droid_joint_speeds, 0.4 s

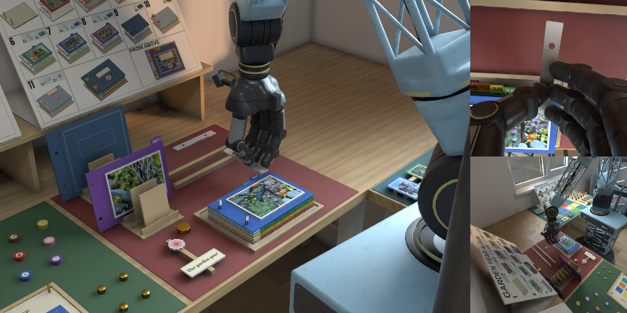R joints -27 23 -34 127 23 35 59, 560 -23 72, 1 0 -100, 12 -99 0, 0, tips 0 -11 175, 30 9 176, 0 8 178, -30 6 178. Torso joints 360. Camera -335 735 747, 68 -54 -50, -62 -78 0

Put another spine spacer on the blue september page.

[0.03, -0.41, 0.51, 0.40, -0.53, -0.18, 0.86, 1.00, 0.000, 0.000, 0.000, 0.000, 0.000, 0.000, 0.000, 0.000, 0.000, 0.000, 0.000, 0.000, 0.002]
